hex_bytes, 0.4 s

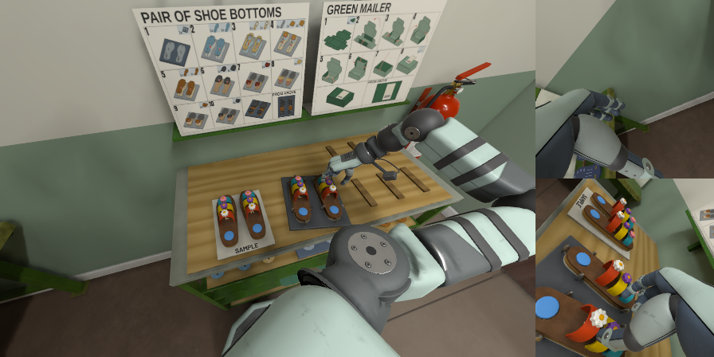R 216 449 374, -1 100 1, -99 -1 15, 31, tips 13 10 104, 13 72 105, 5 37 62, -9 34 55. L -530 347 -15, 0 100 0, 66 0 -75, 81, tips 13 10 103, 18 -89 104, 3 -89 105, -11 -90 102. Base. Head -41 49. Camera 1453, 0 76 65, 100 0 0

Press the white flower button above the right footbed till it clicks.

81A8767F37F67FD676BB18008008008007A9802800800800800800800800800800800800800000800800800800800800800800800800800800800800800800800
